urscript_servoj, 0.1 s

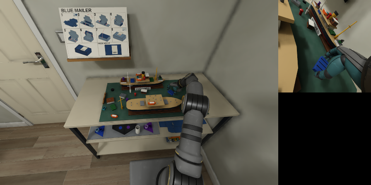R joints 22 52 -6 59 43 53 -76, 626 -161 56, 0 -1 -100, 87 49 -1, 46, tips 13 9 104, 17 68 105, 3 68 105. Torso joints 468. Base. Head -5 44. Camera 23 151 645, 72 -6 -69, -8 -100 0
servoj([0.3759, 0.9082, -0.1075, 1.0318, 0.7569, 0.9297, -1.3189])
rq_move(108)
set_thumb([0.013, 0.009, 0.104])
set_index([0.017, 0.068, 0.105])
set_middle([0.003, 0.068, 0.105])
set_torso([0.468])
set_base([0.000, 0.000, 0.0000])
set_head([-0.0819, 0.7600])

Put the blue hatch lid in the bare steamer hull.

servoj([0.2379, 0.6130, -0.1437, 1.3714, 0.7270, 0.7856, -1.1612])
rq_move(155)
set_thumb([0.014, 0.021, 0.104])
set_index([0.017, 0.060, 0.104])
set_middle([0.003, 0.063, 0.104])
set_base([0.000, 0.000, -0.0001])
set_head([-0.0829, 0.7600])
